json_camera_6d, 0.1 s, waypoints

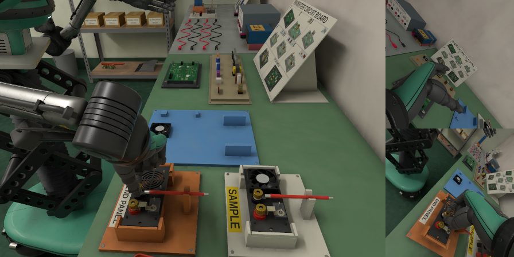R -96 96 462, 3 83 56, -2 -56 83, 3, tips 15 34 124, 16 59 125, 7 45 62, -10 42 56, -22 42 51. L -111 -412 856, 64 57 -50, -73 28 -62, 96, tips 15 12 123, 21 -106 124, 4 -106 125, -13 -107 122, -28 -104 102. Camera 399, -3 -83 -56
{"right": {"position": [-0.096, 0.096, 0.462], "rotation": [-0.999, 0.035, -0.003, -0.022, -0.560, 0.828], "gripper": 0.003, "thumb": [0.015, 0.034, 0.124], "index": [0.016, 0.059, 0.125], "middle": [0.007, 0.045, 0.062], "ring": [-0.010, 0.042, 0.056], "little": [-0.022, 0.042, 0.051]}, "left": {"position": [-0.111, -0.412, 0.856], "rotation": [0.217, -0.770, -0.600, -0.733, 0.277, -0.621], "gripper": 0.096, "thumb": [0.015, 0.012, 0.123], "index": [0.021, -0.106, 0.124], "middle": [0.004, -0.106, 0.125], "ring": [-0.013, -0.107, 0.122], "little": [-0.028, -0.104, 0.102]}}

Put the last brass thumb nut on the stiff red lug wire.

{"right": {"position": [-0.096, 0.100, 0.465], "rotation": [-0.963, -0.128, 0.238, 0.269, -0.543, 0.795], "gripper": 0.000, "thumb": [0.016, 0.046, 0.120], "index": [0.018, 0.048, 0.121], "middle": [0.007, 0.045, 0.062], "ring": [-0.010, 0.041, 0.057], "little": [-0.021, 0.041, 0.052]}, "left": {"position": [-0.111, -0.412, 0.856], "rotation": [0.217, -0.770, -0.600, -0.733, 0.278, -0.621], "gripper": 0.096, "thumb": [0.015, 0.012, 0.123], "index": [0.021, -0.106, 0.124], "middle": [0.004, -0.106, 0.125], "ring": [-0.013, -0.107, 0.122], "little": [-0.028, -0.104, 0.102]}}
